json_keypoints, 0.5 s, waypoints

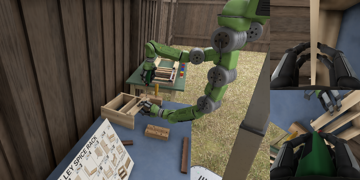R 599 77 263, 4 2 -100, 35 93 4, 18, tips 20 -16 144, 18 18 145, -18 18 145, -18 -18 145. L 561 203 104, 98 22 0, 0 0 -100, 8, tips 18 9 145, 18 -15 146, -18 -15 146, -18 9 145. Base. Camera -154 1097 790, 59 -68 -43, -75 -66 3
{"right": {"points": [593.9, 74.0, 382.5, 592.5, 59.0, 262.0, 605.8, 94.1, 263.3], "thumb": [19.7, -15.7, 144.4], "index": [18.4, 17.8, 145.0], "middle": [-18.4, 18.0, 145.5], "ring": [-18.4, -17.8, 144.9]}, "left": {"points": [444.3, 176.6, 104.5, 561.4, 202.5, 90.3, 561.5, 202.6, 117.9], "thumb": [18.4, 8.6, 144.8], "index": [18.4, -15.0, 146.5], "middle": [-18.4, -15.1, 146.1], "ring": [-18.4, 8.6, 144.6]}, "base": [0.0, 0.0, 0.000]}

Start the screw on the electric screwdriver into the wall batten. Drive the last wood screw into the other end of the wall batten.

{"right": {"points": [593.7, 73.0, 368.9, 593.8, 64.1, 248.8, 601.8, 84.9, 249.3], "thumb": [18.6, 12.4, 129.2], "index": [18.4, -23.2, 120.0], "middle": [-18.4, -24.0, 119.5], "ring": [-18.4, 23.1, 119.9]}, "left": {"points": [442.8, 177.2, 100.0, 559.8, 202.9, 87.6, 560.2, 203.1, 107.6], "thumb": [18.4, -21.3, 124.6], "index": [18.4, 32.0, 113.0], "middle": [-18.4, 31.3, 114.0], "ring": [-18.4, -31.1, 113.7]}, "base": [0.0, -0.3, 0.000]}
